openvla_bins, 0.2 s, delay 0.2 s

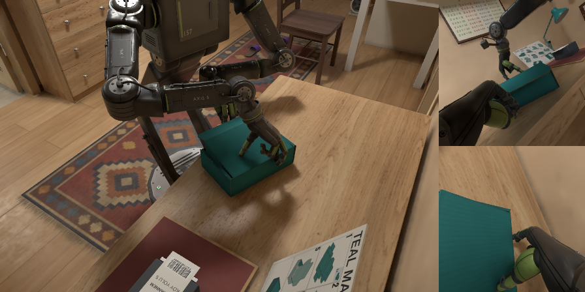R 120 31 963, -20 83 52, 98 20 5, 94, tips 13 -8 124, 23 101 126, 6 102 125, -10 40 66, -21 39 60. L 27 -70 1138, 19 98 6, -44 3 90, 0, tips 15 -43 122, 24 -51 126, 5 -49 125, -10 -41 60, -21 -40 55. Base. Camera 752, -3 -75 -67

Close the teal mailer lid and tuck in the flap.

128 128 128 128 128 128 255 128 128 128 128 129 127 128 128 128 128 128 128 128 128 128 127 124 123 128 129 129 0 128 128 128 128 128 128 128 128 129 128 128 128 128 128 128 128 128 128
